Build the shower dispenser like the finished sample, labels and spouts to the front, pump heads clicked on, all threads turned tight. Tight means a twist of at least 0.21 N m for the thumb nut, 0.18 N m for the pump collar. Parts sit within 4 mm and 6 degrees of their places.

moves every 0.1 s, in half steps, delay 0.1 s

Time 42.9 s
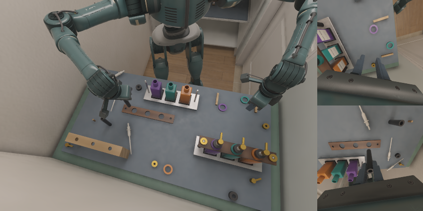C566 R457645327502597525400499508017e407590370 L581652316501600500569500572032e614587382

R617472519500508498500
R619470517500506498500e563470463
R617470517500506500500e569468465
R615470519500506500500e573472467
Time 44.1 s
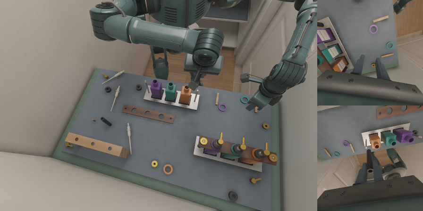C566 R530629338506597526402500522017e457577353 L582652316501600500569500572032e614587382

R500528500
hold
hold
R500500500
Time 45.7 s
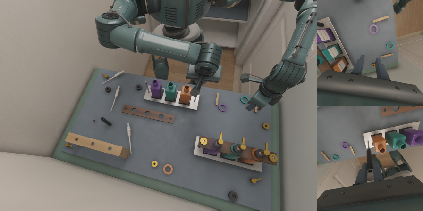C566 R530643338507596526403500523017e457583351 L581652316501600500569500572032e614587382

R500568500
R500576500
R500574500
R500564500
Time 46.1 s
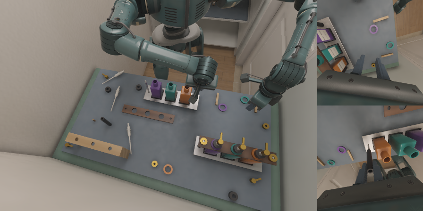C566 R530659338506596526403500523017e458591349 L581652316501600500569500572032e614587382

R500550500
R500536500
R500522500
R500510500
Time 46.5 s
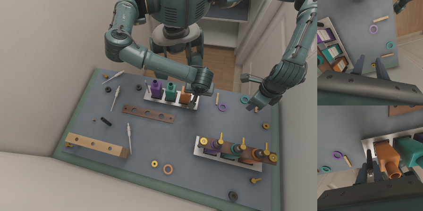C566 R530669339506596525403500523017e459595348 L581652316501600500569500572032e614587382

hold
R500500500
hold
R500500500500500500510
hold
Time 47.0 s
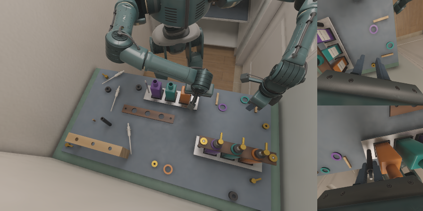C566 R530670339507596525403501523017e459595348 L581652316501600500569500572032e614587382

hold
hold
hold
hold
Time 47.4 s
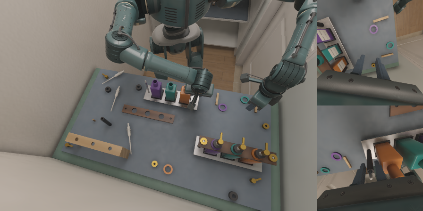C566 R530670339507597525403501523027e459595348 L581652316501600500569500572032e614587382

hold
hold
R500476500
R500452500
R500436500
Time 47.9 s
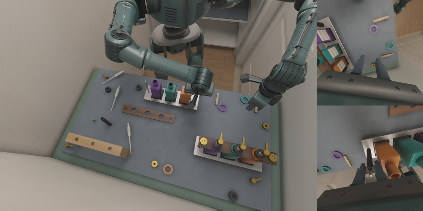C566 R530665338507597525403501523027e458593348 L581652316501600500569500572032e614587382

R494432498500500500510
R461442489
R423460480
R398482472
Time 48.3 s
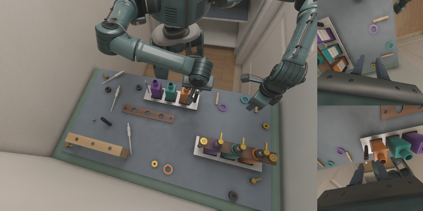C566 R522652336507597525403501523037e450587351 L582652316501600500569500572032e614587382

R386498469
R384504469e414500523
R384504469
R384504469 L500500500
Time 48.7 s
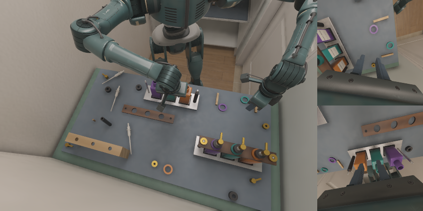C566 R496652329507597525403501523037e430587355 L581652316501600500569500572032e614587382

R382506469
R384506467
R384504467
R384504469
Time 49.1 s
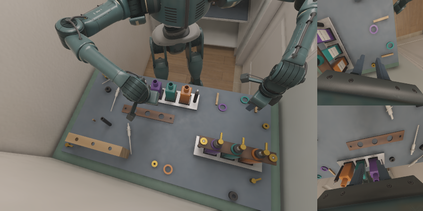C566 R470653322507597525403501523037e415591362 L581652316501600500569500572032e614587382

R382506469e460508529
R384506469e470506522
R384504467
R384504467
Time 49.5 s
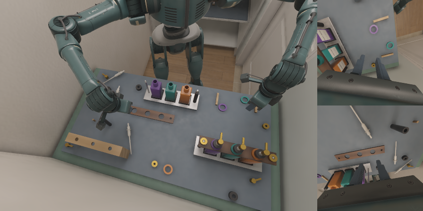C566 R444655315506596525403500523037e408593368 L581652316501600500569500572032e614587382

R384506469
R390514469
R402524474
R443536486
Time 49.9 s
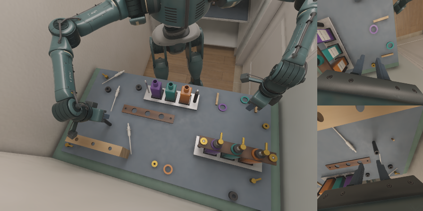C566 R419658309506596526403500523037e406597369 L581652316501600500569500572032e614587382

R482542499
R502528502
hold
hold
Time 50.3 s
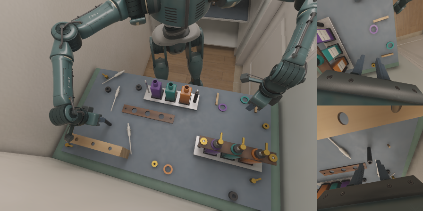C566 R417664309506596526403500523037e406600368 L581652316501600500569500572032e614587382

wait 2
R500500500
R500502500
R502516504
R503530508
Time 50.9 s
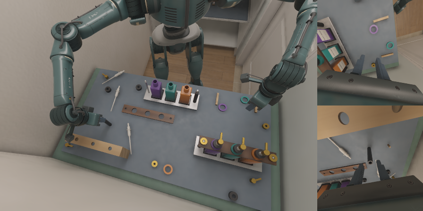C566 R417665309506597526403500523037e405600369 L581652316501600500569500572032e614587382

R503538510e496506502
R503540510
R501532508
R500524506
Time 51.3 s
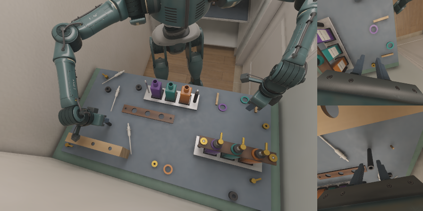C566 R418673311506597526403500523037e404602369 L581652315501600500569500572032e614587382

hold
R502502500
R502500500500500500477
R500500500
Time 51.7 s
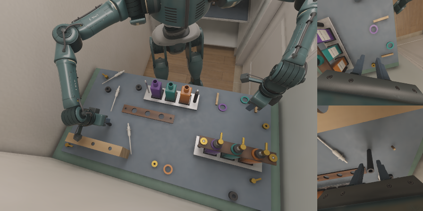C566 R418674312506597526403500523034e404602369 L581652316501600500569500572032e614587382

hold
hold
hold
hold
R500500500500500500494
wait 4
R500480500
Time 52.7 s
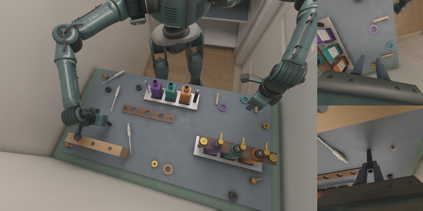C566 R418674312506597526403500523017e404602369 L581652316501600500569500572032e614587382

R500456500
R506436504
R517428513
R540432533
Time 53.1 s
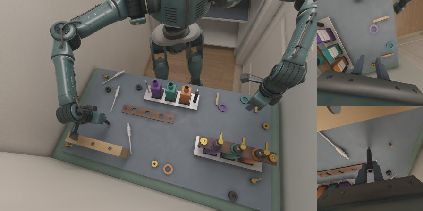C566 R419664312506597525403500523017e403598372 L581652315501600500569500572032e614587382

R562440553
R573446564
R577450566e484480527
R577450564
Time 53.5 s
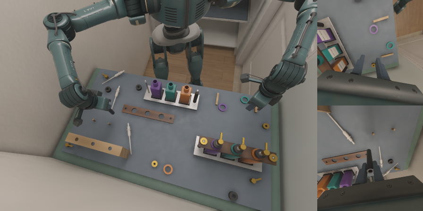C566 R433651324505597525403500523017e398594379 L581652316501600500569500572032e614587382

R577450564
R577450564
R577450566
R577450566
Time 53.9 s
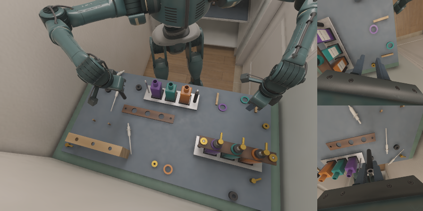C566 R450639338506597524403500523017e397590381 L581652315501600500569500572032e614587382

R577452564e517468493
R575460562e519466491
R568474557e521470490
R544502533e513490489
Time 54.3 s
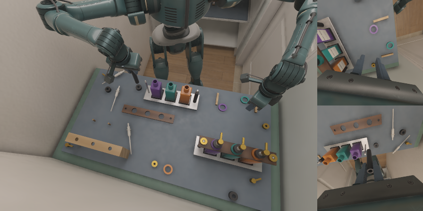C566 R466630352506597524403500523017e401583379 L581652316501600500569500572032e614587382

R515528511e505506492
R502524500
R500508500
hold
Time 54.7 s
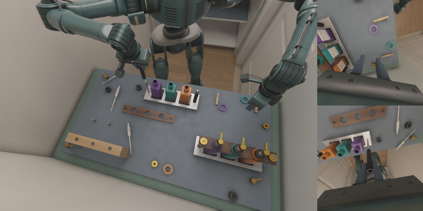C566 R469633354506597525403500523017e401584378 L581652315501600500569500572032e614587382

hold
hold
hold
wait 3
R500518498
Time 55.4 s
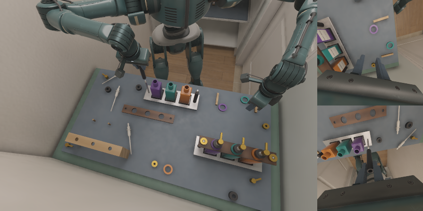C566 R470633354506597525403500523017e401584378 L581652315501600500569500572032e614587382

R502534498
R500534500
R500528500
R500534500
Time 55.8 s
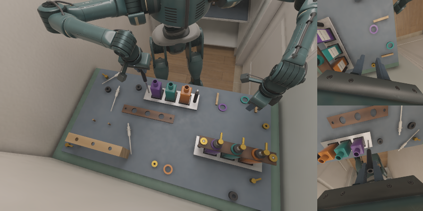C566 R470640354506597525403500523017e401587377 L581652315501600500569500572032e614587382

R500544500
R500558500
R500568500
R500576500
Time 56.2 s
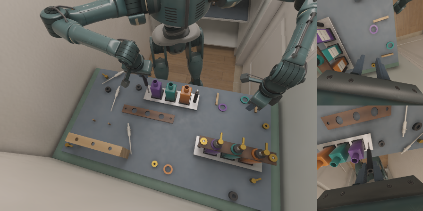C566 R470653354506597525403500523017e401591376 L581652316501600500569500572032e614587382

R500574500e503518490
R500562500
R500550500
R500536500
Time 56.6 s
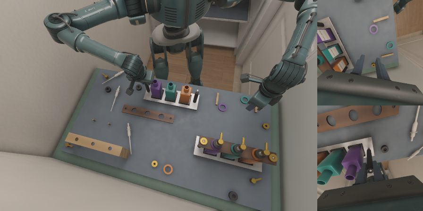C566 R470667354506597525403500523017e402595373 L581652316501600500569500572032e614587382

R500522500
hold
R500502500
hold
hold
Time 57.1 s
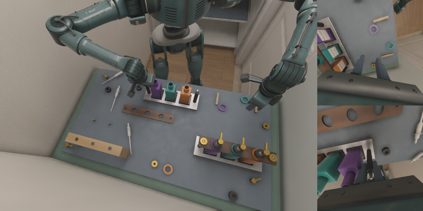C566 R470670354506597525403500523017e402596373 L581652316501600500569500572032e614587382

R500502500500500500510
R500502500500500500509
hold
hold
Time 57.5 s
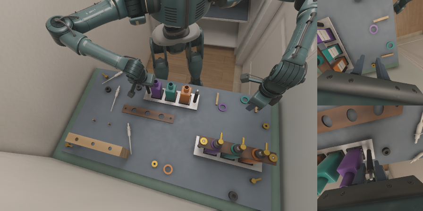C566 R470670354506597525403500523026e402596373 L581652316501600500569500572032e614587382

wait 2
R500478500
R500454500
R500440500500498500500
R500434498500492500500
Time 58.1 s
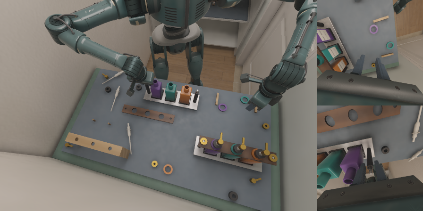C566 R470663354506597525403500523026e401594374 L581652316501600500569500572032e614587382

R499428492496472500500e508468503
R497430484492450501536
R494456469490440501500
R493488455488436499500
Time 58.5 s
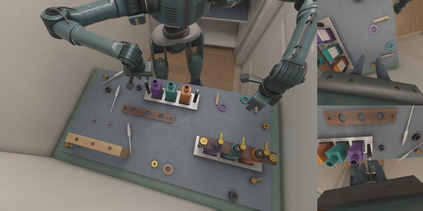C566 R469648352500598521400500496033e404588374 L581652316501600500569500572032e614587382

R494520443488434497500
R495538435490432495500
R497546434490434493500e518512479
R497550434488434493500
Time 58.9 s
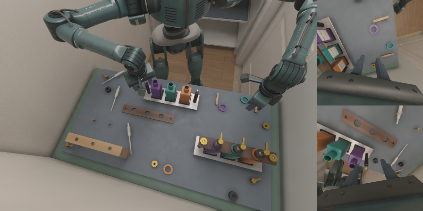C566 R468653339494599512415501448062e407591369 L581652315501600500569500572032e614587382

R499556440491434491500
R500566448493434491500
R501582462493436489500
R502590476493442489500
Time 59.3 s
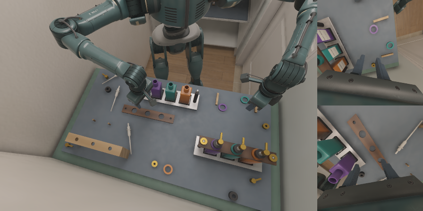C566 R468667326496600503450500413062e409598366 L581652315501600500569500572032e614587382

R501574488494460494500
R500552498498480496500e502514496
R500526500
R500506500
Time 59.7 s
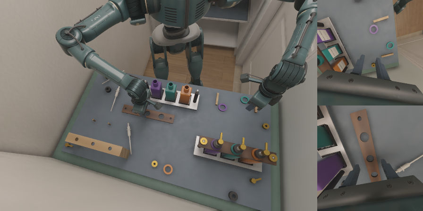C566 R468682324500600500474500403062e410602365 L581652316501600500569500572032e614587382

hold
hold
hold
R500516500
R500532500
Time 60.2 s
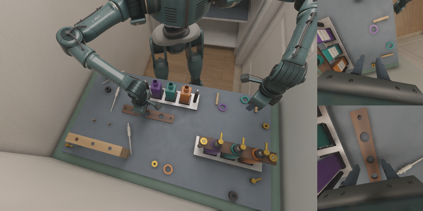C566 R468683324501600500474500404062e410603365 L581652316501600500569500572032e614587382

R500540500
R500540500
R500534500
R500524500
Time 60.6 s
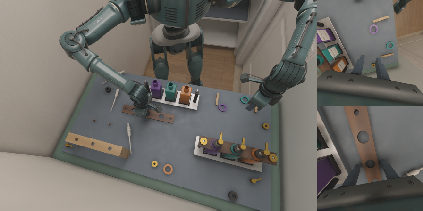C566 R468691324501600500474500404062e411606363 L581652315501600500569500572032e614587382

R500512500
hold
hold
R500500500500500500477
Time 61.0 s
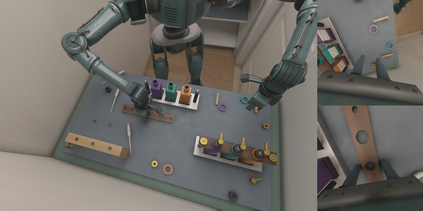C566 R468693324501600500474500404062e411607363 L581652316501600500569500572032e614587382

hold
hold
hold
hold
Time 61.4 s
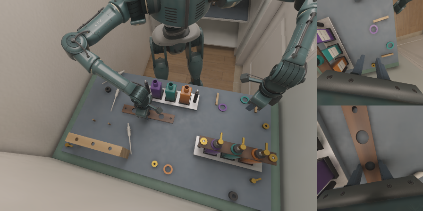C566 R468693324500600500474500404045e411607363 L581652316501600500569500572032e614587382

hold
R500500500500500500492
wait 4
R500476500
R500448500
R502418502
R506396504
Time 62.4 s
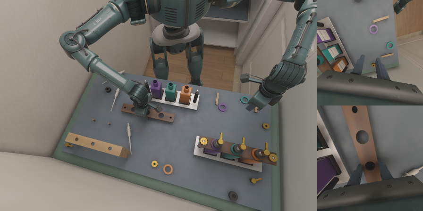C566 R468685324500600500473500404045e409603365 L581652315501600500569500572032e614587382

R517388511e497452510
R531390520e506450504
R548402532e516454497
R563414543
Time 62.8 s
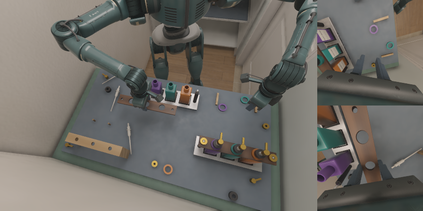C566 R473661327501600499473500404045e410593366 L581652315501600500569500572032e614587382

R578434552
R586452559
R588474561
R582492556500500498500
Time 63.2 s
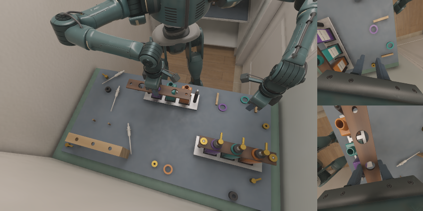C566 R491647339501600499473500404045e421585361 L581652316501600500569500572032e614587382

R554516534e540492481
R519534512e517504489
R502528502
hold
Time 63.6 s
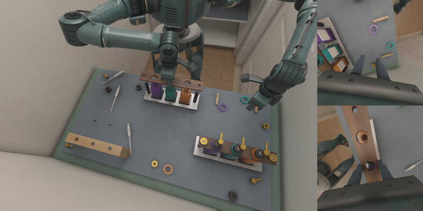C566 R500651346501600500473500404045e426585358 L581652315501600500569500572032e614587382

hold
hold
hold
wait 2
R498510498
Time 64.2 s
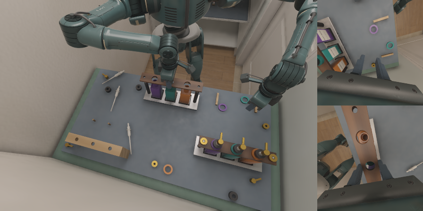C566 R500652346502600500473500404045e426585358 L581652315501600500569500572032e614587382

R498522496502500500500
R500526498
R500524500
R500528500
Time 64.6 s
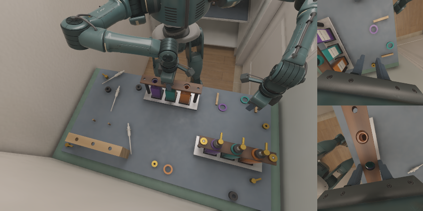C566 R500656345502600501473501404045e426588357 L581652315501600500569500572032e614587382

R500530500
R500526500
R500518500
R500510500
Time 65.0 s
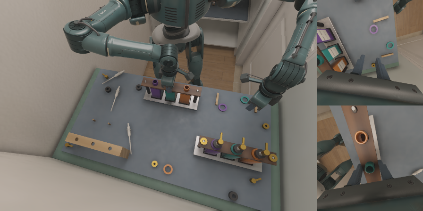C566 R500662345501600501474501404045e427591356 L581652315501600500569500572032e614587382

hold
R500502500
hold
R500502500500500500510
R500502500500500500509
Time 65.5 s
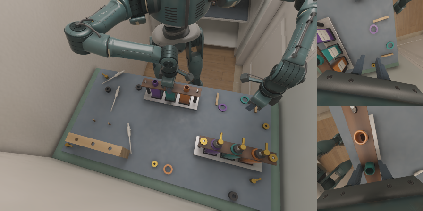C566 R500663345501600500474501404046e427591356 L581652316501600500569500572032e614587382

hold
hold
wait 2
R500478500 L517512493500500500510
R500456498 L537524485
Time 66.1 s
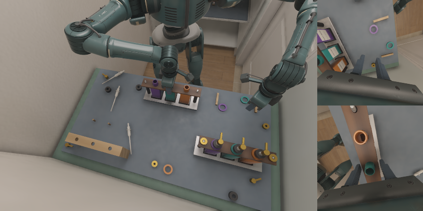C566 R500663346501600501474501404054e427590356 L582652315501600500569500572032e614587382

R497440490 L562540477
R490438473 L579550470500498500500
R479466440e489488509 L585556466
R469496409 L585558466500498500500
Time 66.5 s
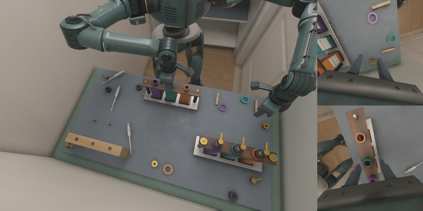C566 R499650341502600500474501404054e425586358 L596661310500600500568500573042e615596380

R464510397 L577566470500498500500
R465514403 L562566475498498500500
R472512426498500502500 L535558487
R482508452 L510544495e487520491
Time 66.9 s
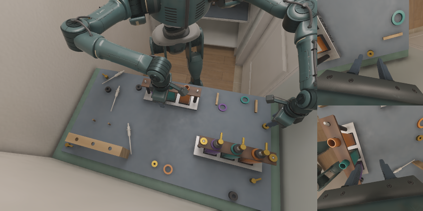C566 R491653320501600501473501404054e426590357 L612676304500600500567500574042e613607377

R492504477 L500522498e492508493
R497502492 Le500502500
L500500502
hold
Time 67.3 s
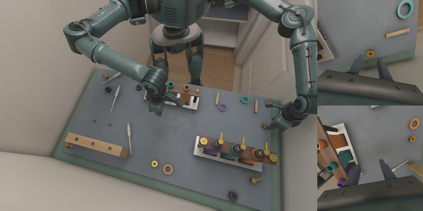C566 R489653315501600500473500404054e426590356 L612680304500600500567500574042e612608377

hold
hold
hold
L500514500
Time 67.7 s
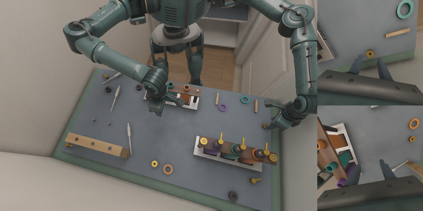C566 R489653315500600500473500404054e426590356 L612680304500600500567500574042e612608377

L498532500
L498542500
L500540500
L500534500
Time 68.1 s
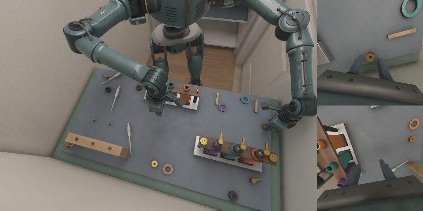C566 R489653315501600500473500404054e426590356 L612688304500600500567500574042e611613376

L500524500
L500512500
hold
hold
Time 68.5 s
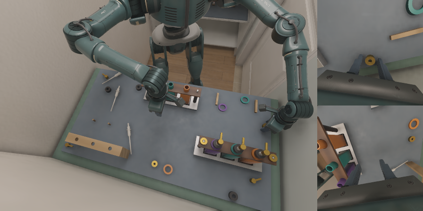C566 R489653315501600500473500404054e426590356 L612691304500600500567500574042e610615376

L500500500500500500478
hold
hold
hold
